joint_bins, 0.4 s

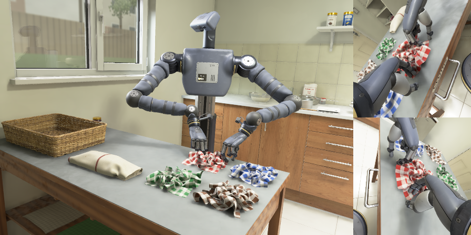R joints 49 31 -95 116 11 -69 72, 395 -11 15, 0 0 -100, 90 43 0, 22, tips 15 28 124, 24 64 125, 6 66 125, -10 40 66, -22 39 60. L joints 33 49 -63 107 61 -45 -16, 437 132 15, 0 0 -100, -45 89 -1, 21, tips 15 -28 124, 24 -63 125, 6 -65 125, -10 -40 66, -21 -39 59. Torso joints 752. Base. Camera 1678 -6 463, -97 -10 -21, -11 99 4

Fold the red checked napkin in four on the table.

128 128 128 128 128 128 128 26 128 134 128 128 122 128 128 122 128 128 128 128 128 128 128 128 128 128 128 128 128 128 26 128 123 128 127 136 128 128 135 128 128 128 128 128 128 128 128 128 128 128
